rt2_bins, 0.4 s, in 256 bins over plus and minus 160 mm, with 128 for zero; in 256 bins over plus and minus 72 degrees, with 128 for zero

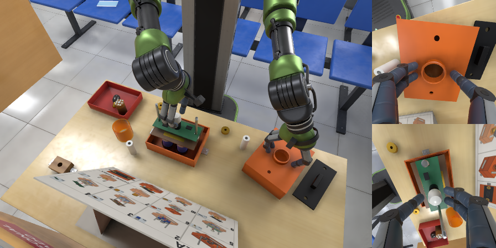R 507 34 147, 5 -1 -100, 96 -27 6, 38, tips 0 -28 146, 12 27 146, -12 27 147. L 513 362 75, 0 -1 -100, 46 89 -1, 62, tips 0 40 146, 12 -39 147, -12 -39 147. Base. Camera 888 181 693, -54 -17 -82, -28 96 -2

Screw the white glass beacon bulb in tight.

0 128 127 128 128 128 126 206 128 130 128 128 127 128 128 127 128 128 128 128 128 128 128 129 128 128 128 128 128 128 128 128 128 128 128 128
